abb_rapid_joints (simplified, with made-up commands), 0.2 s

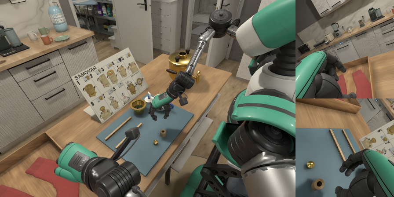R joints 114 20 -116 120 56 -51 80, 394 75 118, -1 -1 -100, 81 59 -1, 30, tips 15 24 124, 24 70 125, 6 69 125, -10 40 66, -22 39 59. L joints 107 125 -93 132 70 -36 34, 413 455 280, 49 -10 -86, -85 -25 -46, 32, tips 16 -14 124, 15 -79 126, 6 -44 74, -10 -40 66, -21 -39 60. Torso joints 268. Base. Camera 95 520 699, 48 -59 -65, -80 -59 -6
T_ROB_R: MoveAbsJ [114.1,20.4,-116.1,119.7,56.3,-51.2,80.0], v10, fine, tool0;
T_ROB_R: g_MoveTo 30.1;
T_ROB_R: Set_thumb [14.8,24.4,124.1];
T_ROB_R: Set_index [23.8,69.7,125.4];
T_ROB_R: Set_middle [6.2,69.3,125.4];
T_ROB_R: Set_ring [-9.6,39.9,66.1];
T_ROB_R: Set_little [-21.6,39.3,59.3];
T_ROB_L: MoveAbsJ [107.4,124.6,-92.9,132.4,70.4,-36.0,34.1], v10, fine, tool0;
T_ROB_L: g_MoveTo 32.0;
T_ROB_L: Set_thumb [15.6,-14.4,124.1];
T_ROB_L: Set_index [15.3,-79.1,125.8];
T_ROB_L: Set_middle [6.2,-43.7,74.1];
T_ROB_L: Set_ring [-9.8,-40.3,66.2];
T_ROB_L: Set_little [-21.4,-39.3,59.7];
Set_torso [267.7];
Set_base [0.0,0.0,0.0];

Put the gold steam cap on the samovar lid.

T_ROB_R: MoveAbsJ [110.1,11.6,-115.8,114.1,53.0,-49.5,80.5], v300, fine, tool0;
T_ROB_R: Set_thumb [14.9,23.8,124.2];
T_ROB_R: Set_index [23.8,69.5,125.3];
T_ROB_R: Set_middle [6.2,69.4,125.4];
T_ROB_R: Set_ring [-9.6,39.9,66.3];
T_ROB_R: Set_little [-21.5,39.3,59.3];
T_ROB_L: MoveAbsJ [107.5,124.7,-92.5,132.4,70.9,-36.3,33.8], v10, fine, tool0;
T_ROB_L: g_MoveTo 32.2;
T_ROB_L: Set_thumb [15.5,-14.1,124.1];
T_ROB_L: Set_index [15.3,-79.0,125.8];
T_ROB_L: Set_middle [6.2,-43.7,74.0];
T_ROB_L: Set_ring [-9.9,-40.2,65.4];
T_ROB_L: Set_little [-20.9,-39.2,59.0];
Set_torso [265.9];
